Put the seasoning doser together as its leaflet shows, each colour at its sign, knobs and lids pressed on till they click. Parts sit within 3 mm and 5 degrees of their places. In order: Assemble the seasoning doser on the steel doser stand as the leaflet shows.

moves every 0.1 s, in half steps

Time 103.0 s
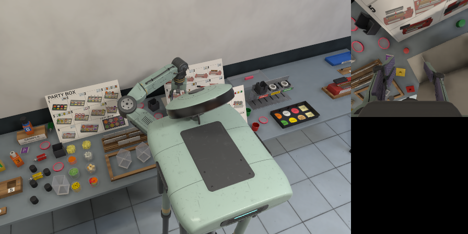C547 R504781558499600501600501491070e440739498

B500530499
B500525499
B500518500
B500510500
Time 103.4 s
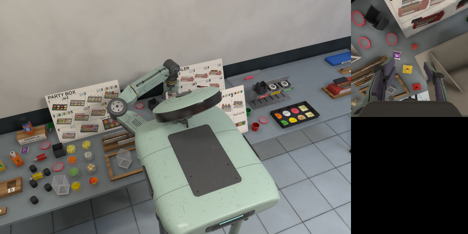C547 R494781554499600501600501491070e430739494

hold
hold
hold
hold
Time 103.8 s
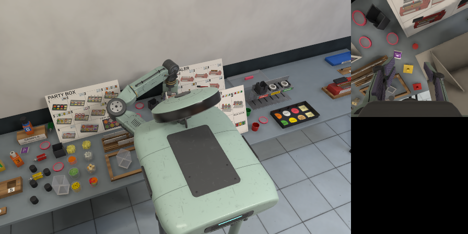C547 R494781554499600501600501491070e430739494

hold
R479502492500504500500
R454504484500510500500
R424508475500514500500
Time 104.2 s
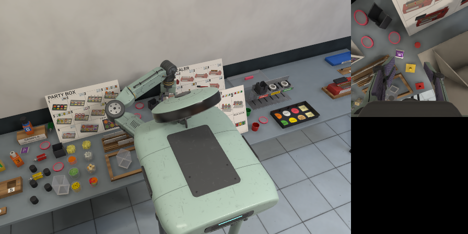C547 R489781552499600501599501487070e427741490

R407510469500518500500e456510419
R394510466500520500500e459496405
R395508464500520500500e465502408
R393510465500520500500e473496406
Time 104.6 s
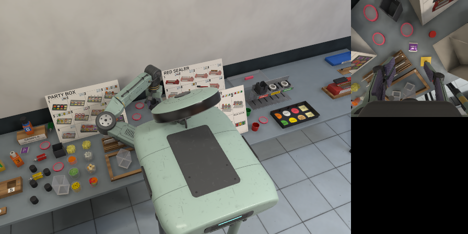C547 R468783545500600501596501474070e418743472

R393512465499522502500e479502412
R395510464499522502500e481518423
R395510464500520500500e487512422
R395512464500520500500e494498421
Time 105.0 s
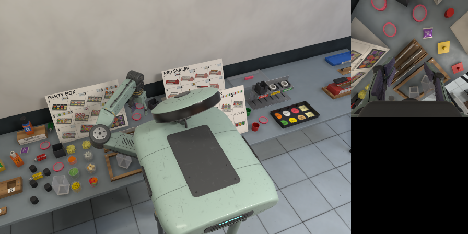C547 R446786537500600502591500459070e415745454

R392510462500520500500e496506430
R393510465502522501500e496516437
R394512466502522501500e503500441
R393512465500522500500e503500448
